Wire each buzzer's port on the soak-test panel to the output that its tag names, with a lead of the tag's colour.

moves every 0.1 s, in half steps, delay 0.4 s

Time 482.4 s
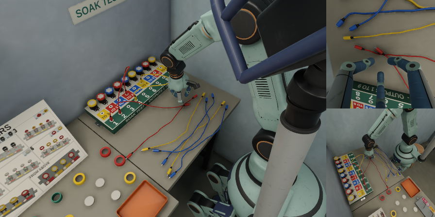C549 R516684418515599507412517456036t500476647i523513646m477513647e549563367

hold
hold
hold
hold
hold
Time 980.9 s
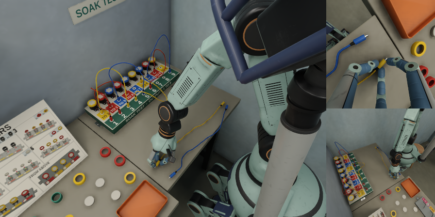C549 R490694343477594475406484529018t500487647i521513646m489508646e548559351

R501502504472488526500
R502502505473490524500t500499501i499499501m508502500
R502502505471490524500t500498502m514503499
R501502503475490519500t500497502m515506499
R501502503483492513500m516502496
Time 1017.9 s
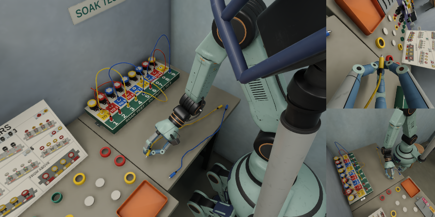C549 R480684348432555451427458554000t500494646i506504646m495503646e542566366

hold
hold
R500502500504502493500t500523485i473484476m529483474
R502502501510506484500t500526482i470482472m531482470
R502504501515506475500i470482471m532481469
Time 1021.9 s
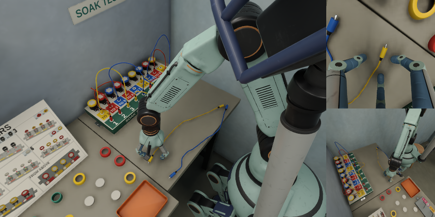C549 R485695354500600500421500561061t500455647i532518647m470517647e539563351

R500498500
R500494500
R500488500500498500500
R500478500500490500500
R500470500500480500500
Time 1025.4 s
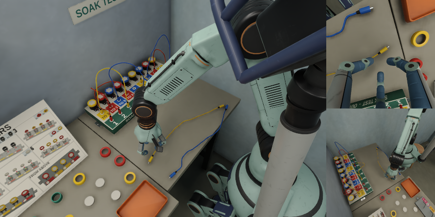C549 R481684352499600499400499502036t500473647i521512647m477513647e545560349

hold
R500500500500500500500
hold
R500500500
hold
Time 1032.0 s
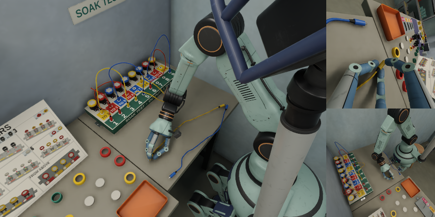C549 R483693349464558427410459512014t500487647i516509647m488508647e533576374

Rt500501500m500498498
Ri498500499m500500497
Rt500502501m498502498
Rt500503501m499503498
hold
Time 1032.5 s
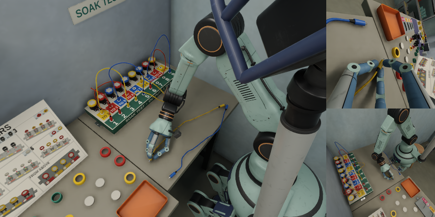C549 R483693349464558427410459512011t500486646i512507647m489506647e533576374

Rt500500499i501499500m501500501
Rt500498498i501499501m501499502
Rt500497497
Rt500498499
Rt500500501
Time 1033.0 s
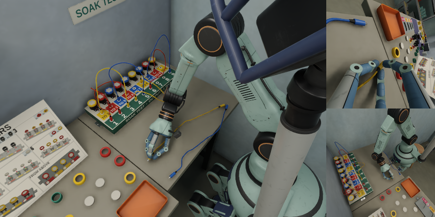C549 R483693349464558427410459512011t500488648i511507646m487508645e533576374

hold
hold
Rt500501500
hold
Rt500502500i498499500m501499500
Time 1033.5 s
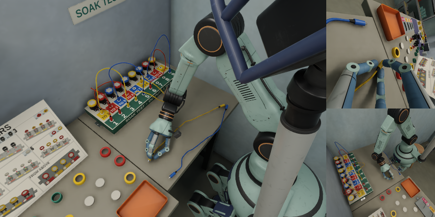C549 R483693349464558427410459512013t500485646i512506647m488507647e533576374

Rt500505500i494497500m505497500
Rt500503500
R500496500t500500499i496498499m501499499
R500492500t500509495i488494492m512493492
R500484500t500517490i479488484m521487484
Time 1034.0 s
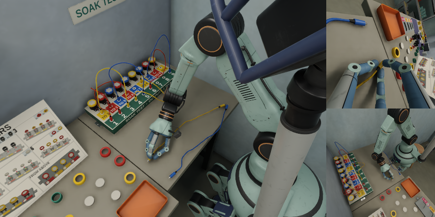C549 R483693349464558427410459512011t500486647i512506647m488507647e533576374

R500478500t500522487i474485479m527484479
R502474501i476486481
R502472501
R500474500
R500478500t500514493i483492489m518487488
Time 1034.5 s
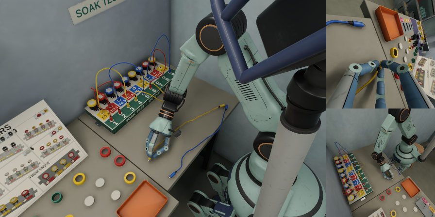C549 R483691349464558427410459513005t500489646i508504646m490506646e534575373

R501486498m518487487
R500492500
R500496500
hold
hold
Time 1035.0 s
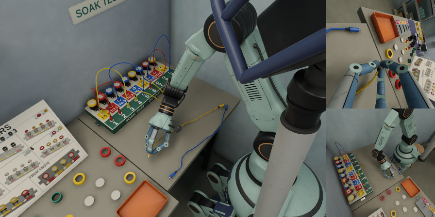C549 R483684349464558427410459512005t500489646i508503646m490507646e538570370

R501494509506502496500
R503488522514504490500m518486487
R506478538520504486500
R510470556524506481500
R514466577526506479500
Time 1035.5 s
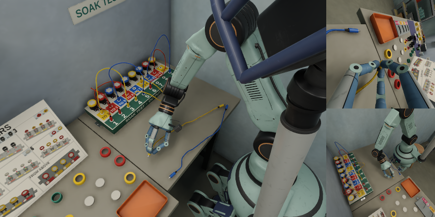C549 R483683349464558427409459512005t500489646i508504646m490507646e539570370

R518462589525506481500t500517491i481491487m520484485
R522466596524506481500t500519489i478490484m523483482
R525470600524506479500t500521488i476488482m525482480
R527476600526506479500
R528480603526506479500
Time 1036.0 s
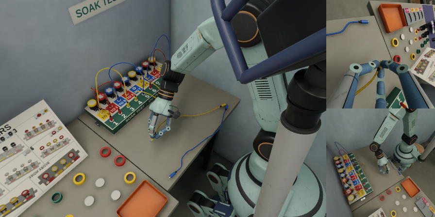C549 R486676364471576442405472510005t500489646i508504646m490506646e548563364

R531488601526506479500m524481480
R533492600526506479500
R533494600526506479500
R533496602526506479500
R529500605526506479500
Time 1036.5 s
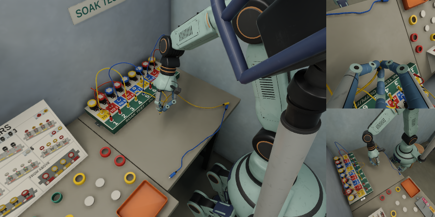C549 R494670392484592463401487511004t500489646i507504646m490507646e553561364

R524502603526506479500
R514508602526506479500
R502514606526506479500
R484522602526506479500
R473526597526506479500
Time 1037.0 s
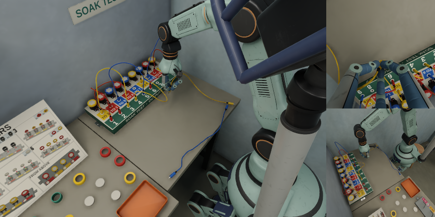C549 R503669421501599486401503515004t500489646i507504646m490506646e551563369

R469528578523504483500t499520488i477489483
R468526563519504488500
R475520542511502493500
R483516524t499520487i482492487m525480479
R492508512t499518489i492497495m522480481
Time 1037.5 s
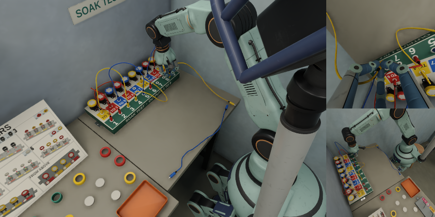C549 R501673449519598508404517523004t500489646i507504646m490506646e542574381

Rt499515492i497499499m518482485
Rt499515492m518481485
Rt499515491i497499499m518481484
Rt498516491i497499499
Rt498517490i498499499
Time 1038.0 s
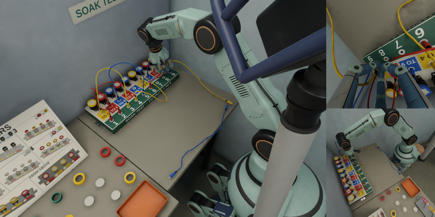C549 R497677457524596514405520526000t500490646i500501642m490506646e535584387

Rt498517490m519480483
Rt499517490i489493491m520482484
hold
hold
Rt499516491i494496496m518482485
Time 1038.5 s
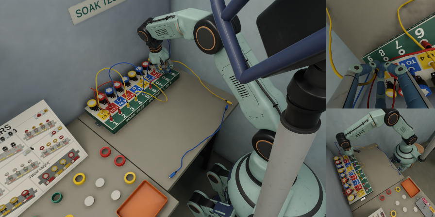C549 R497677457524596514405519526000t500489646i501501643m490506646e535584387

Rt499516490
Rt499516491
Rt499517490i489494492m520483484
hold
hold
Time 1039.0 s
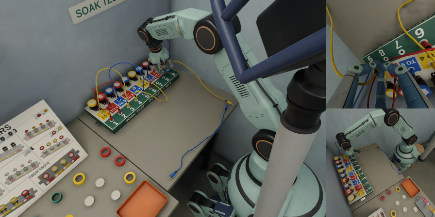C549 R497677457524596514405519526000t500489646i501501642m490506646e535584387

Rt499516491i494496496m518482485
Rt499516491
Rt499516491
Rt499517490i490494492m520483484
hold
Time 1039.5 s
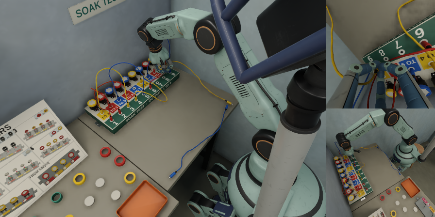C549 R497677457524596514405519526000t500489646i501501642m490506646e535584387

hold
R500502500t498516491i494496496m518482485
R498504499499500502500t498516491
R496510499498500506500t498516491
R492516499497500509500t499517490i490494492m520483484
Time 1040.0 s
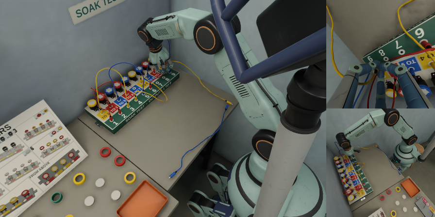C549 R497677457524596514405519526000t500489646i501500642m490506646e535584387

R490520499494500511500
R491518501495500509500
R492514504498500506500t498516491i494496496m518482485
R494512504t498516491
R497512503t500514492i490494492m519489487
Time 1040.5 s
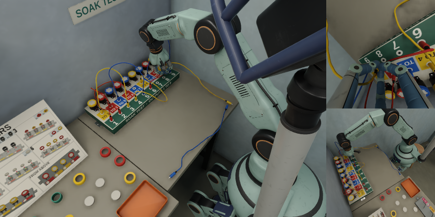C549 R495680457519597512405515526000t500489646i501501642m490506646e535584387

R500512500
R500512500
R500512500
R500506500t500511494i492496495m512491492
Rt500503501i503502505m499498502
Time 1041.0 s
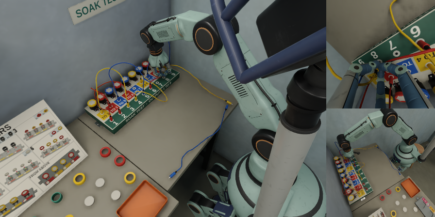C549 R494683458516598511404512525000t500489646i501501642m491507646e535586389

R500500500m500497502
Rt500504500i502502504m502496501
Rt500508499i499499502m506495499
Ri498498501m507495498
Rt500509498m508494498
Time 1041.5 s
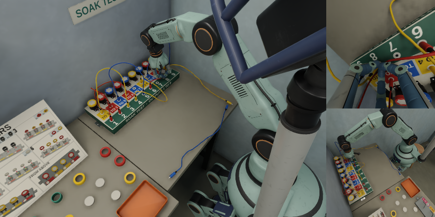C549 R494685458516598511404512525000t500489647i502501644m492507647e534586390

Rt500508496i497498498m508494496
Rt500517491i486492490m519488488
Rt500525485i476486481m528483478
Rt500527483i474485478m531481475
hold
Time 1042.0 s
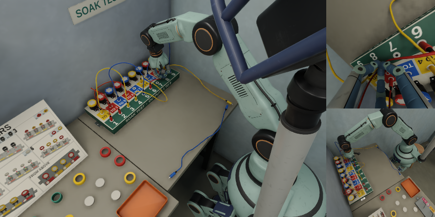C549 R494685458516598511404512525000t500491650i503502647m492506650e534586390

Rt500527483i474484477m531482474
hold
Rt500525485i476485480m529484477
Rt500518490i483489488m522488485
Rt500515492i487492491m518490488
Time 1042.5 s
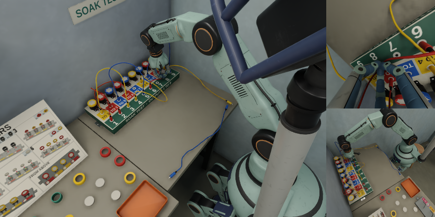C549 R494685458516598511404512525000t500493649i501502646m492504649e534586390

Rt500517490i484490489m521489486
Rt500520489i481489487m523487484
Rt500522487i479487484m526485481
Rt500517491i485490490m520489487
Rt500515492i486491491m518490489
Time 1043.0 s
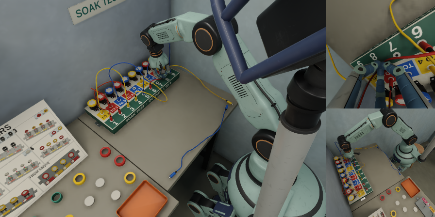C549 R494685458516598511404512525000t500492649i502502647m492504649e534586390

hold
R500500500
R500498500499500502500t500518490i484490488m521488486
R502494501497500503500t500516491i485491490m519489487
R503486499496500505500t500519490i483489488m522487485
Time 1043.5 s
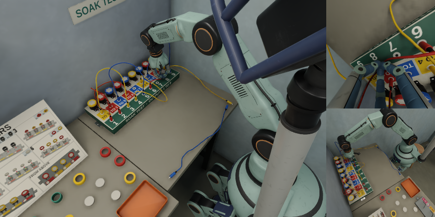C549 R494685458516598511404512525000t500492649i502502647m492504649e534586390

R505480498496500505500t500521488i480488485m525486482
R506478494496500505500t500523486i478486482m527485479
R509478492496500507500t500525485i475485480m530483477
R511478491496500507500t500527483i473484477m532482474
R514478490496500505500
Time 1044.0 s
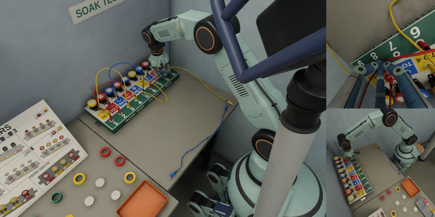C549 R494683457513599509404510525000t500492649i502502647m492504649e535585389

R517480489496500505500t500526483
R517480489496500505500
R515482488496500505500t500502498i502501500m504499498
R515482488496500505500i503501500m503499498
R514484490494500504500t500502498i503502500m503498498
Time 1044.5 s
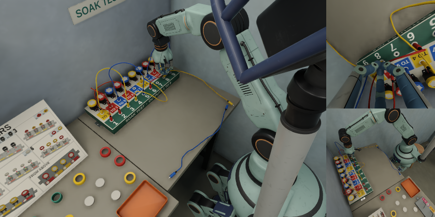C549 R497677455507600505403506525000t500493649i501502647m492503649e540580387

R511488493494500506500t500505497i499499498m506496496
R508492496496500505500t500506496i496498497m507496495
R505496498t500506497
R501498498499500502500i496497498m507496496
hold
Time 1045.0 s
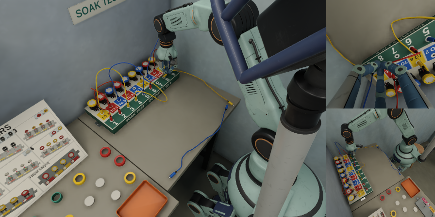C549 R501672452502600501403502525000t500492648i505504647m492504649e544575384

R500500500
hold
Rt500505497
Rm506496496
hold
Ri497497498
Rt500491499i508503500m493505500
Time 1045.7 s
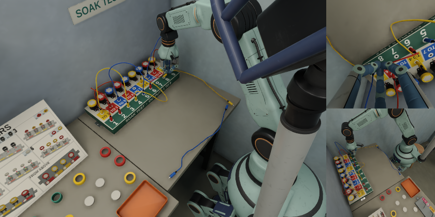C549 R501671451500600500403500525000t500492647i504504646m492503648e545574384

hold
Rt500492499
Rt500489500i507504499m494504499
Rt500490500i507504499m494504499
Ri507504500m494504499
Ri509505501m493505500
Rt500500501
hold
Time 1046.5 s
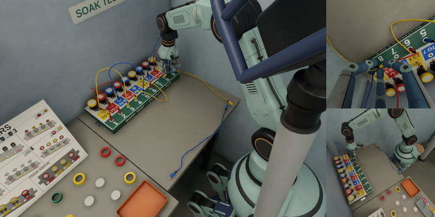C549 R501672451500600500403500525019t500480646i513508645m485508647e545574384

Ri502501501m499501500
hold
hold
R505502504500504500500
R511502510500510500500
R521504520500514500500
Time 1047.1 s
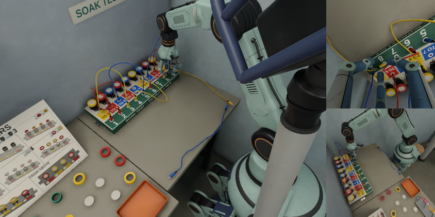C549 R501672451500600500403500525036t500475647i523513647m477513647e545574384

R528508529500516500500
R534510535500518500500
R541512541500518500500
R544512545500518500500
R544512545500518500500
R538512538500518500500
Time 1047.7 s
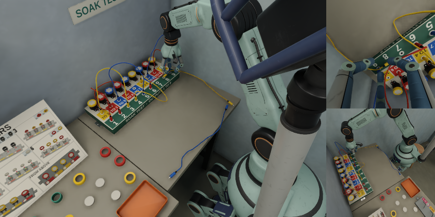C549 R505672455500600500406500534036t500475647i523513647m477513647e547575386

R531508532501516498500
R522506522501514498500
R513504513500512500500
R506502506
hold
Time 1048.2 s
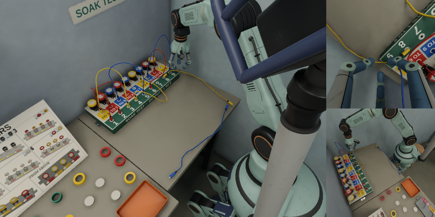C549 R517676466500600500413500549035t500475647i523513647m477513647e550579393

hold
hold
hold
R504504501
R508510503
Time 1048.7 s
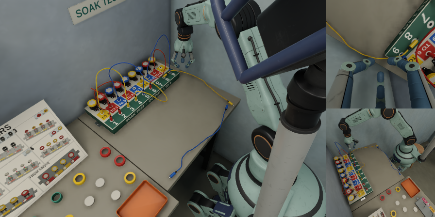C549 R520677470500600500417500556035t500475647i523513647m477513647e551581395

R513518505
R519526507
R521530507
R523532508
R521534505
R515536505500498500500
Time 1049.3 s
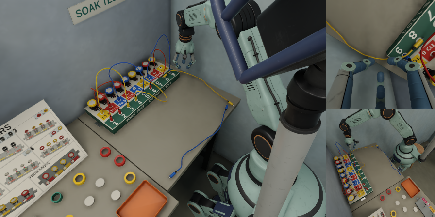C549 R522680471500600500417500556035t500475647i523513647m477513647e551581396

R508538503
R502534501
R500526500
R500518500i500502500
Ri500504500
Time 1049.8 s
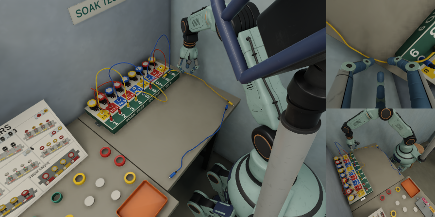C549 R527689472500600499417500556035t500475647i523513647m477513647e552584399

Ri500506500
Ri501508500
Ri501509500
Ri501509501
R497500503i502510501
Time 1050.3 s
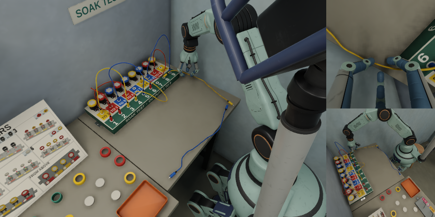C549 R528694472500600499417500555035t500475647i523511646m477513647e552586401

Ri502509502
Ri502509502
hold
R497504501501504498500i500508502
R500506500501508498500i499507501
R502510501500512500500i497505500
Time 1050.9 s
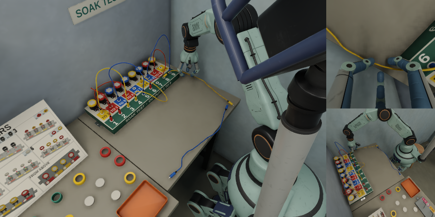C549 R528694472500600500417500555036t500476647i523514646m477513647e552586401

R502510501500512500500i495503498
R501506503i494502496
Ri495502496
Rt500500499i496501496
Rt500499499i498502499
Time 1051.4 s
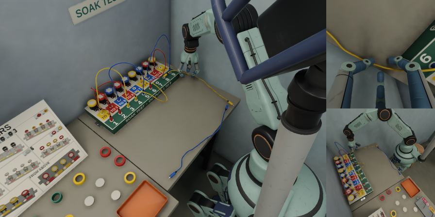C549 R529695472499600500419500558037t500475647i525515648m477513647e552586401

Rt500505500i501500503m504498500
Rt500504500
Rm504498500
Rt500505500i497499501m504497500
Ri495498500m504497500
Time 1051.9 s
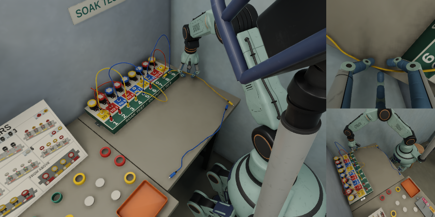C549 R529695472500600500420500560033t500476646i520512643m477513647e552586401

Rt500504500i495498500m504497500
Rt500505500i495498500m505498500
Rt500505500i495498500m505498500
Rt500505500i495498500m505498500
Rt500505500i495497500m505497500
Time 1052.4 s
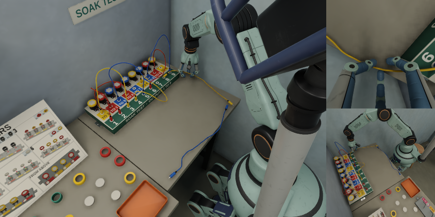C549 R529695472500600500420500561025t500482647i520511647m482510647e552586401

Rt500505500i495497500m504497500
Rt500505500i495497500m505497500
Rt500505500i495497500m505497500
R500498500t500505500i495497500m505497500
R499496497t500506500i495497500m505497500
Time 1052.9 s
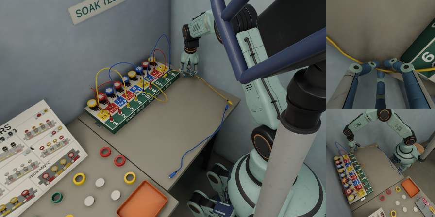C549 R529695472500600500421500561010t500489647i513508647m489507647e552586401

R497492497t500507499i494497499m506496499
R497486497i493496499m507495499
R497480497i492495498
R495480496t500509496i491494495m510493494
R496480494t500515492i484490489m517489488
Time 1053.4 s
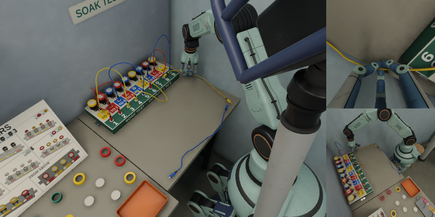C549 R529695472500600500421500561000t500494648i508505648m493505648e552586401

R498482495t500519489i479488485m522486483
R499488497
R498494499
hold
hold
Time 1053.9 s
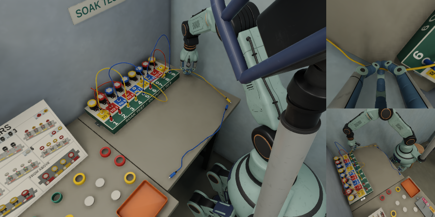C549 R528690471500600500421500561000t500495649i506504649m495505650e552584399

hold
hold
R501496496
R502490488
R501480477500502500500
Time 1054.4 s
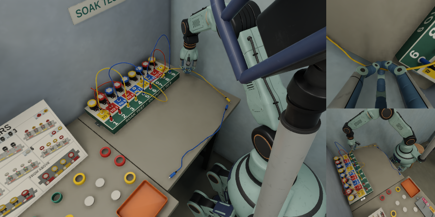C549 R527688470500600500421500561000t500496649i505504649m495505649e552583398

R502474469
R504468463
R504464457
R504466453500502500500
R502470450
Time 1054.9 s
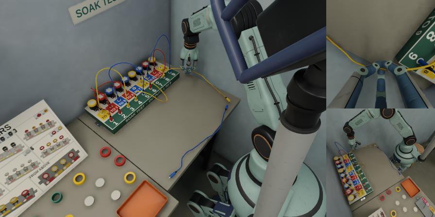C549 R528686468500600500421500561000t500496649i505504649m495505649e553580396

R501474448
R502476446
R501480443498502499500
R498486444
R498490444
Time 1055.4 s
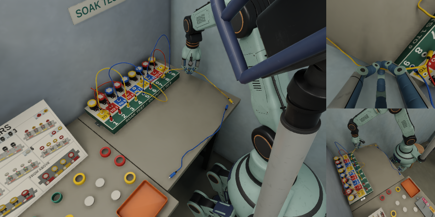C549 R529677456500600501422499562000t500496649i505504649m495505649e555570385

R497494442
R495498441
R493502440500502500500
R492508444
R490512444
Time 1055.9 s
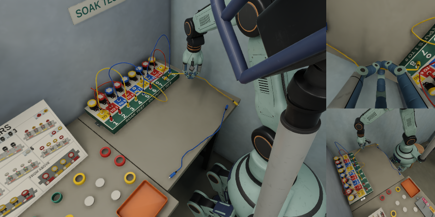C549 R528672440500600500422500563000t500496649i505504649m495505649e558562372

R489516446
R487518445498502499500
R486522449
R484526448
R483526450
